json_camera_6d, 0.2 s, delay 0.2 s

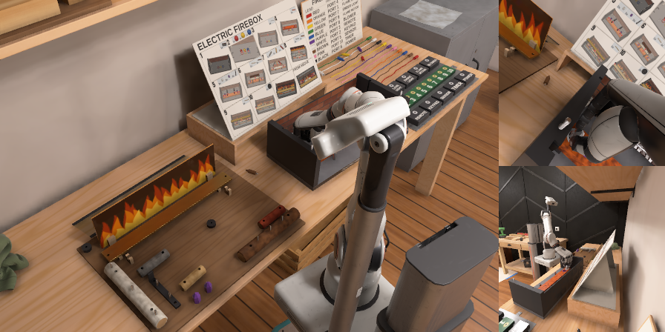R 198 -50 1692, -2 73 68, -77 -44 45, 5, tips 22 47 177, 23 83 179, 10 64 89, -14 61 79, -31 59 72. Base. Camera 1199, 0 -73 -68
{"arm": {"position": [0.198, -0.050, 1.692], "rotation": [-0.632, 0.516, -0.578, -0.775, -0.442, 0.452], "gripper": 0.005, "thumb": [0.022, 0.047, 0.177], "index": [0.023, 0.083, 0.179], "middle": [0.010, 0.064, 0.089], "ring": [-0.014, 0.061, 0.079], "little": [-0.031, 0.059, 0.072]}, "base": [0.000, 0.000, 0.000]}

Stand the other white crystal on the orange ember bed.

{"arm": {"position": [0.199, -0.045, 1.697], "rotation": [-0.632, 0.516, -0.578, -0.774, -0.442, 0.452], "gripper": 0.000, "thumb": [0.024, 0.058, 0.174], "index": [0.023, 0.072, 0.175], "middle": [0.010, 0.063, 0.089], "ring": [-0.014, 0.061, 0.079], "little": [-0.030, 0.059, 0.073]}, "base": [0.000, 0.000, 0.000]}
